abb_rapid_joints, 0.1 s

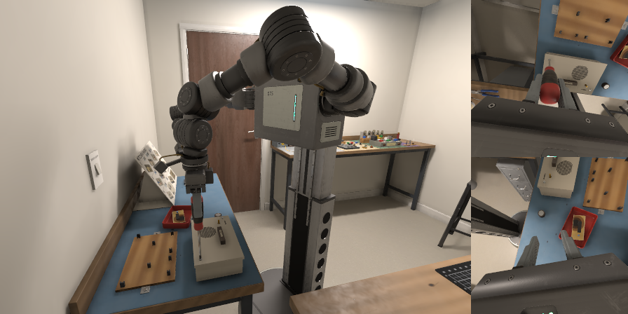R joints 86 62 -100 119 -52 13 -126, 423 -250 214, -4 57 -82, 100 7 0, 44. L joints 108 13 -126 88 -58 19 -38, 572 151 230, -1 0 -100, -39 -92 0, 29. Torso joints 887. Base. Camera 762 637 518, -52 -81 -27, -84 54 0
T_ROB_R: MoveAbsJ [86.0,61.9,-99.8,119.2,-51.7,12.9,-126.0], vmax, fine, tool0;
T_ROB_R: g_MoveTo 44.3;
T_ROB_L: MoveAbsJ [107.7,12.5,-126.3,87.7,-58.4,18.8,-38.1], vmax, fine, tool0;
T_ROB_L: g_MoveTo 28.8;
Set_torso [886.9];
Set_base [0.0,0.0,0.0];

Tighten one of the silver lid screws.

T_ROB_R: MoveAbsJ [85.9,61.7,-99.8,119.0,-51.6,13.0,-126.1], vmax, fine, tool0;
T_ROB_L: MoveAbsJ [107.3,12.3,-126.4,87.2,-58.3,18.9,-40.6], vmax, fine, tool0;
T_ROB_L: g_MoveTo 1.1;
